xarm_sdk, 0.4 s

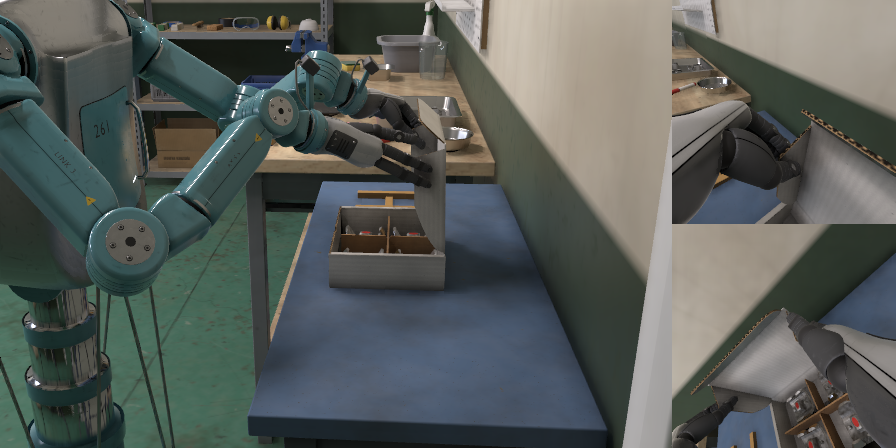R 551 37 1110, 30 93 -19, 82 -35 -45, 29, tips 55 104 74, 27 142 98, 5 152 103. L 622 196 1071, 68 -23 -70, -33 -94 -2, 0, tips 17 -40 124, 21 -57 126, 4 -52 125. Base. Camera 582 -1140 1400, -8 94 -34, 100 8 -1
right.set_servo_cartesian([551.1, 37.4, 1109.8, -112.6, -61.2, 2.1])
right.set_gripper_position(252)
right.move_thumb(55.3, 103.7, 74.4)
right.move_index(26.8, 142.1, 98.4)
right.move_middle(4.6, 152.4, 103.2)
left.set_servo_cartesian([622.2, 196.0, 1071.2, -178.7, -45.7, -20.3])
left.set_gripper_position(0)
left.move_thumb(16.6, -40.3, 123.9)
left.move_index(20.6, -56.5, 125.7)
left.move_middle(4.4, -52.2, 125.1)
base.move(0.0, 0.0, 0.0)

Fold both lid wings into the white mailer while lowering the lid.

right.set_servo_cartesian([535.7, 38.0, 1105.7, -111.7, -61.1, 2.1])
right.set_gripper_position(234)
right.move_thumb(55.3, 103.7, 74.3)
right.move_index(25.8, 141.1, 99.9)
right.move_middle(3.7, 149.4, 106.2)
left.set_servo_cartesian([608.9, 191.1, 1065.8, -177.2, -48.6, -22.0])
left.move_thumb(17.6, -53.3, 118.9)
left.move_index(19.8, -41.5, 119.7)
left.move_middle(4.9, -47.7, 122.7)
